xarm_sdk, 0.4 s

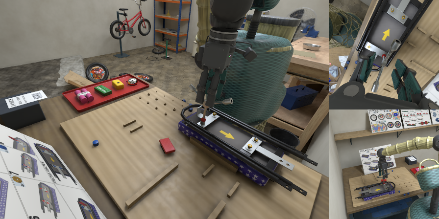R 593 184 179, 1 0 -100, 95 30 1, 54. Camera 978 428 415, -55 -62 -56, -77 64 5
arm.set_servo_cartesian([593.1, 183.7, 179.0, 179.7, 0.3, 107.7])
arm.set_gripper_position(407)

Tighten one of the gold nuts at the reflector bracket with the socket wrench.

arm.set_servo_cartesian([593.5, 184.3, 208.0, 180.1, 0.5, 152.4])
